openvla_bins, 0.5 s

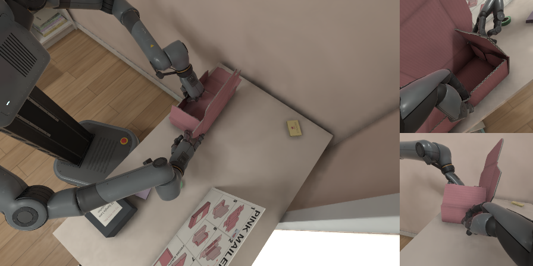R -86 46 888, -26 -17 95, 71 -70 7, 0, tips 35 77 94, 29 107 122, 6 58 124, -22 142 100. L -42 -143 968, -13 30 95, -74 -67 11, 0, tips 16 -29 123, 23 -44 122, 6 -42 122, -13 -48 121. Base. Camera 878, 1 -38 -92

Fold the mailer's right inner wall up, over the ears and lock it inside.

127 124 118 132 108 139 0 128 128 128 128 128 128 128 128 128 127 133 121 128 128 128 128 128 128 2 128 128 128 128 128 128 128 128 128 128 128 128 128 128 128
